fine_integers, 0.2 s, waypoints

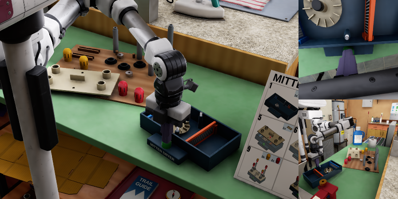R 445 -294 53, 1 -1 -100, -17 -98 0, 0. Base. Camera -363 -627 768, 75 36 -56, 45 -90 2
44453,-29386,5341,31252,-2755,219,0,0,0,0

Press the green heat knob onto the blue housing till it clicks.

44504,-29407,3297,31272,-2745,158,0,-17,-4,-2
